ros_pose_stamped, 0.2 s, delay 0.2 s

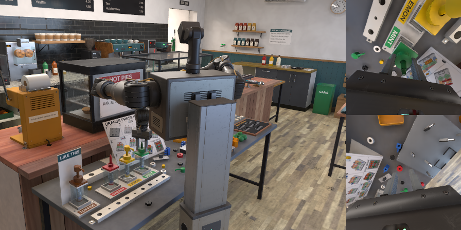R 581 -318 272, 0 1 -100, -42 -91 -1, 32. L 416 93 163, 0 0 -100, 72 70 0, 41. Base. Camera -1046 704 856, 84 -46 -29, -48 -88 3
right_pose: {position: {x: 0.5810, y: -0.3176, z: 0.2719}, orientation: {x: -0.976, y: 0.216, z: -0.001, w: 0.005}}
right_gripper: {position: 0.0321}
left_pose: {position: {x: 0.4157, y: 0.0930, z: 0.1629}, orientation: {x: 0.388, y: 0.922, z: 0.000, w: 0.002}}
left_gripper: {position: 0.0405}
base: {forward: 0.0000, left: 0.0000, turn_left: 0.000}

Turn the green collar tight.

right_pose: {position: {x: 0.5808, y: -0.3177, z: 0.2720}, orientation: {x: -0.976, y: 0.216, z: -0.001, w: 0.005}}
left_pose: {position: {x: 0.4151, y: 0.0935, z: 0.1628}, orientation: {x: 0.764, y: 0.645, z: -0.001, w: 0.002}}
left_gripper: {position: 0.0378}
base: {forward: -0.0001, left: 0.0000, turn_left: 0.000}
